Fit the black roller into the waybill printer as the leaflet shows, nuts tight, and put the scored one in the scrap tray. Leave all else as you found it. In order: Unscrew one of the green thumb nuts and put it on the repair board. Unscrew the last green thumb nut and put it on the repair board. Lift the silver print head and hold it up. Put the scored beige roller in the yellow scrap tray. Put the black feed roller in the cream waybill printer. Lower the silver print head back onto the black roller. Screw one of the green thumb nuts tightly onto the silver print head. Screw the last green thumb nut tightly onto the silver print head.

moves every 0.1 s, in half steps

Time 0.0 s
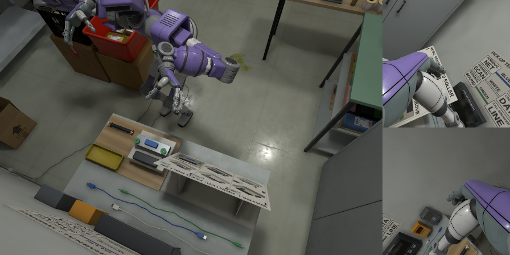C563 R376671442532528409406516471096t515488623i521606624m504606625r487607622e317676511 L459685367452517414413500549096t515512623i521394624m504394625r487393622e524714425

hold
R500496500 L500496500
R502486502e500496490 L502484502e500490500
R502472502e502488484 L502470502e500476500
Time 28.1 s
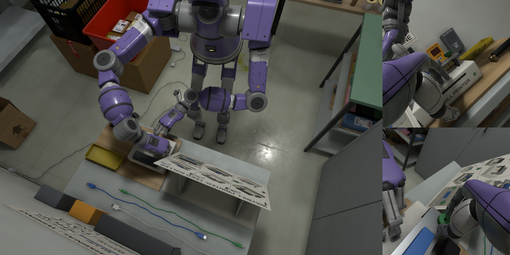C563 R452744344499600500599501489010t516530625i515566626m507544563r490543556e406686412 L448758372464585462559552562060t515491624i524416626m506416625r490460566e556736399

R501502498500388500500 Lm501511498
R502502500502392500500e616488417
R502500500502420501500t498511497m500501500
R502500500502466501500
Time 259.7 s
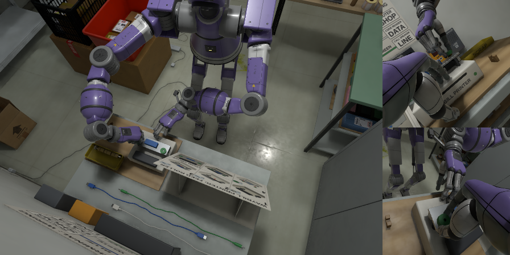C563 R422744358499600501598501522011t514529624i515565625m506544571r490540563e399682419 L448758372464585462559552561060t515490624i524415625m506415625r490460566e548710377

R498500500500612498500i502490497m500500497r500500497e437490599
R498500500498610499500t502511497i502489497m500500497
R498500500498608500500m500500497r500501497
R498500500498596499500
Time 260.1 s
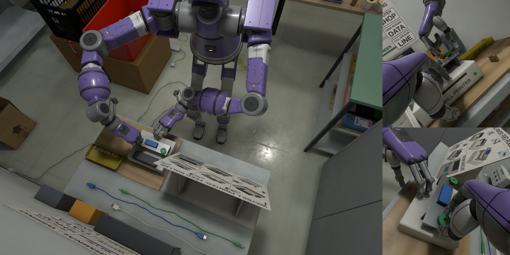C563 R422744358499600502582502443010t514529624i516566625m506544568r490541560e387680439 L448758372464585462559552561060t515490624i524415625m506415625r490460566e548710377

R500500500498580499500m500500497r500501497e483476543
R500500500500574500500
R500500502500572500500
R500500502500572498500m500501497r500501498
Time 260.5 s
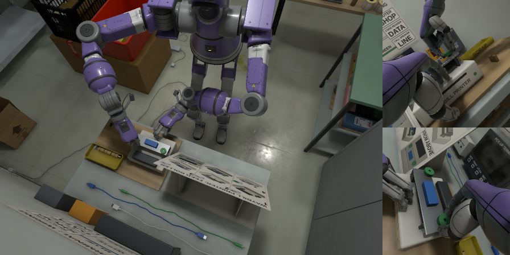C563 R422744358500600502538501408010t514529624i516565625m506544565r490542557e385676446 L448758372464585462559552561060t515490624i524415625m506415625r490460566e548711377

R500500500500572498500
R500500500500580500500
R500500500500590502500
R500500498500598502500
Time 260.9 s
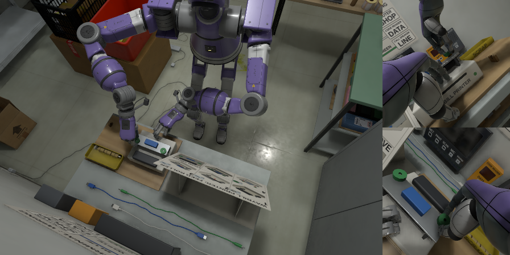C563 R422744358501600501480501402011t514529624i516566625m506545563r490543556e386677444 L448758372464585462559552561060t515490624i524415625m506415625r490460566e548711377

R500500498500606500500
R500500498500612502500e536514417
R500500500500610502500t504511497i501490497
R500500500500588502500
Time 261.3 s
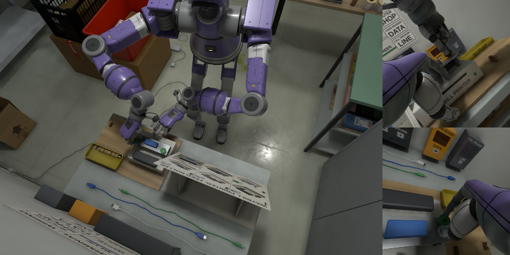C563 R422744358502600499416501446011t514528624i516565625m506545563r490543556e393681428 L448758372464585462559552561060t515490624i524415625m506415625r490460566e548710377

R500500500502542501500
R500500500502512501500
R500500500502502501500
hold
